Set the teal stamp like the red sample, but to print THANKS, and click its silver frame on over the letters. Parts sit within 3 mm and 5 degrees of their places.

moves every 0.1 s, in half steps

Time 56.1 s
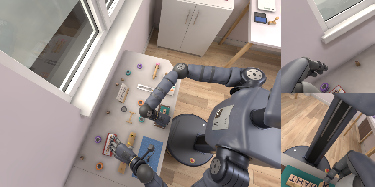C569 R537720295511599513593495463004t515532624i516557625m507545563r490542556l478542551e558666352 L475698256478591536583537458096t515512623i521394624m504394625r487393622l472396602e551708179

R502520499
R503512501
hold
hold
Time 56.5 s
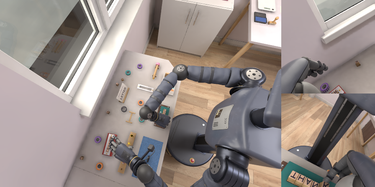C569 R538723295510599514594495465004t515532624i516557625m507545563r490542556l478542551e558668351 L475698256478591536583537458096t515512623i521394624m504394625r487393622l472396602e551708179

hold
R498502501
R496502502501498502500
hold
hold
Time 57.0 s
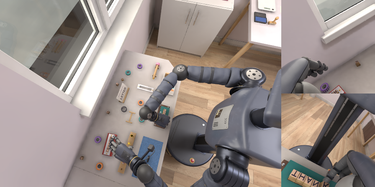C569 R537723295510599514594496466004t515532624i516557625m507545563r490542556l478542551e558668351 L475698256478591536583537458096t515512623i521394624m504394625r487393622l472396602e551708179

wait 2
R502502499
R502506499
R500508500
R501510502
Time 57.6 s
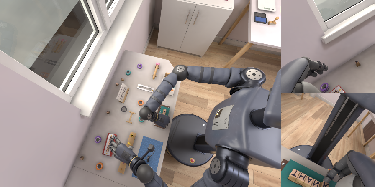C569 R537724295510599514594496466004t515532624i516557625m507545563r490542556l478542551e558668351 L475698256478591536583537458096t515512623i521394624m504394625r487393622l472396602e551708179

R501510502
R501510502
R501508502
hold
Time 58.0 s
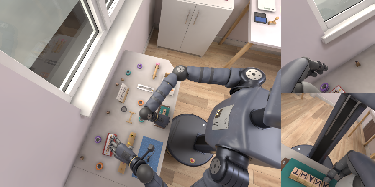C569 R538727295510599514594496466004t515532624i516557625m507545563r490542556l478542551e559670351 L475698256478591536583537458096t515512623i521394624m504394625r487393622l472396602e551708179

R500502500
hold
hold
Rt501506498i501495498
R500502500t499500500i500499500
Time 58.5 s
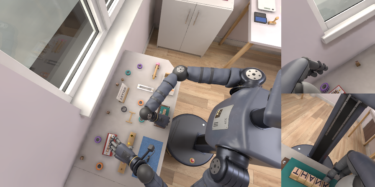C569 R538727295510599514594496466004t516532624i516557625m507545563r490542556l478542551e559670351 L475698256478591536583537458096t515512623i521394624m504394625r487393622l472396602e551708179

Rt500498500i500501500
Rt500497500i500502500
R500498500t500496500i500503500
R500496500t500492500i499509499m500500502r500499502l500499501
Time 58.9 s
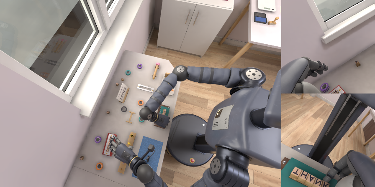C569 R538727295509599514594496466008t516529624i516560626m507545563r490542556l478542551e559670351 L475698256478591536583537458096t515512623i521394624m504394625r487393622l472396602e551708179

R499492503t500494500m500497504r501497503l501497503
R500488504t500498500i499506500m500500505r500499506l501498505
R498482505498504501500t500501500m500499507
R493478509498508501500m499500506r500499503
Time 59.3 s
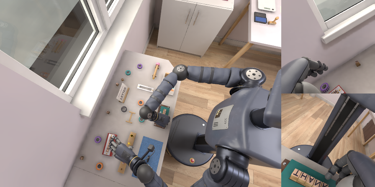C569 R537724296509599513594496465016t515525624i515568625m507544568r490540561l479539555e559669352 L475698256478591536583537458096t515512623i521394624m504394625r487393622l472396602e551708179

R485480520496518502500m499500505r500500502l500501503
R477484532493532503500r500500502e513490545
R467486549490544507500m500500502r500500502l500500502
R457488562489552509500r500500502l500500501
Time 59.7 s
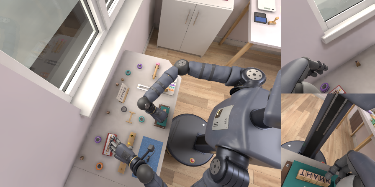C569 R532720302509599507584496446016t516525624i515568626m506543573r490540564l478540558e562667361 L475698256478591536583537458096t515512623i521394624m504394625r487393622l472396602e551708179

R449490570489558509500r500500502
R445494576490562511500l500500501
R443496579492564512500e548498571
R442498582493564514500e547496565
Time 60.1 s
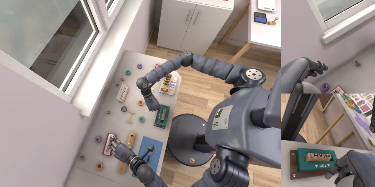C569 R521719318502600497552497415015t516525624i515568626m506543574r490540566l478540559e571667377 L475698256478591536583537458096t515512623i521394624m504394625r487393622l472396602e551708179

R440498583494562516500l501499501e546498556
R440502583496562517500e545502550
R440502583498562516500e542502543
R440502583501562517500e537500536
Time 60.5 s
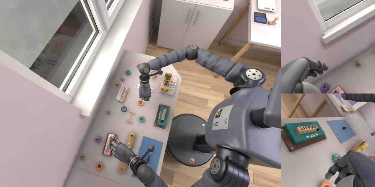C569 R507719336489599496508497400015t515525624i515568626m506543574r490540566l479539560e580667387 L475698256478591536583537458096t515512623i521394624m504394625r487393622l472396602e551708179

R439502581503564516500e531494530
R438502579504564515500
R440504578506562515500
R439506576509562516500
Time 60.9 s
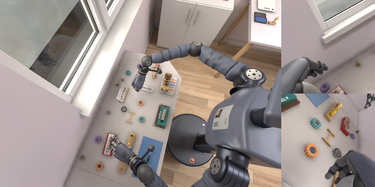C569 R494720353479597507462498407015t515525624i515568626m506543574r490540566l479539560e586666393 L475698256478591536583537458096t515512623i521394624m504394625r487393622l472396602e551708179

R440506574511564515500
R440506569512564512500
R443506564514562512500e483472490
R444508557513560510500e467472479
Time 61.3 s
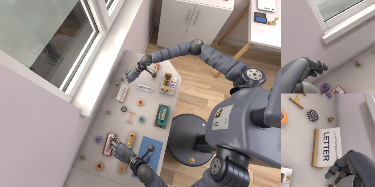C569 R481721370478594525424500435015t515525624i515568626m506543574r490540566l479539560e585663392 L475698256478591536583537458096t515512623i521394624m504394625r487393622l472396602e551708179

R440510539512550508500
R435514517511536504500
R435516502507518501500
R444516496
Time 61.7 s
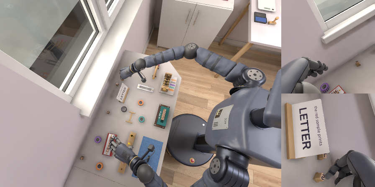C569 R468723376483592536409500458015t515525624i515568626m506543574r490540566l479539560e574662382 L475698256478591536583537458096t515512623i521394624m504394625r487393622l472396602e551708179

R463510494
R481506497
R493502499
hold
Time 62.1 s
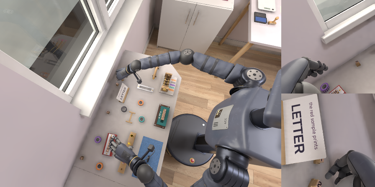C569 R463725375483591537409500458015t515525624i515568626m506543574r490540566l479539560e569664376 L475698256478591536583537458096t515512623i521394624m504394625r487393622l472396602e551708179

hold
hold
R498506501
R498512501500502500500
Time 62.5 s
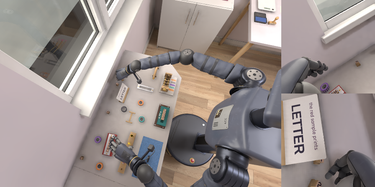C569 R463725375483591537410500457015t515525624i515568626m506543574r490540566l479539560e569665376 L475698256478591536583537458096t515512623i521394624m504394625r487393622l472396602e551708179

R498518501
R499518503
R500516500
R502510499
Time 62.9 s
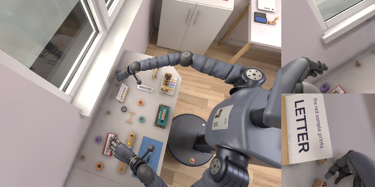C569 R462729375483591537409500458015t515525624i515568626m506543574r490540566l479539560e569667374 L475698256478591536583537458096t515512623i521394624m504394625r487393622l472396602e551708179

R500504500
hold
hold
hold
R502500499t499504500i500494500
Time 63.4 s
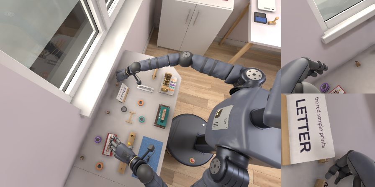C569 R462730375483591537409500458015t515525624i515568626m506543574r490540566l479539560e569667374 L475698256478591536583537458096t515512623i521394624m504394625r487393622l472396602e551708179

R500502500
Rt499504500i500494500
Rt500504500i500494500
R502500499i501494500
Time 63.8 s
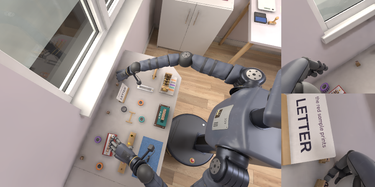C569 R462730375483591537409500458006t515531624i515560626m506543574r490540566l479539560e568667374 L475698256478591536583537458096t515512623i521394624m504394625r487393622l472396602e551708179

Rt501504500i501494500
Rt500499500i500498499
Rt501504499i501494498l500500499
Rt501509497i502491496m500500497r500500497l500500498
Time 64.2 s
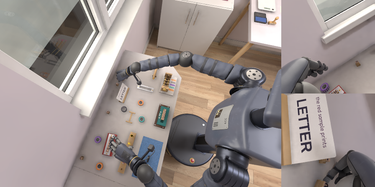C569 R462730375483591537409500458005t515530624i516557625m506543574r490540566l479539559e569667374 L475698256478591536583537458096t515512623i521394624m504394625r487393622l472396602e551708179

Rt501513496i502489496l501500497
R500500500m500500497r500500497
Rt501511497m500500497r500500497l501501497
R500498500m500500497r500500497
